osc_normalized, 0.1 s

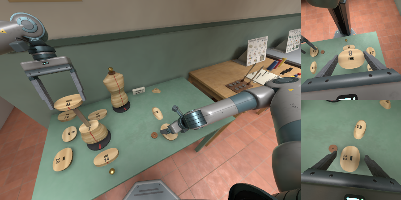R 468 -161 70, 40 22 -89, 48 -87 0, 114. L 457 302 362, -43 -16 -89, -34 94 0, 102. Base. Camera 136 -7 669, 70 -6 -71, -9 -100 0

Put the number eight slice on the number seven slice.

[0.000, 0.000, 0.000, 0.000, 0.000, 0.000, -0.79, -0.006, -0.004, -0.010, 0.006, -0.007, 0.000, -0.51, 0.000, 0.000, 0.000]
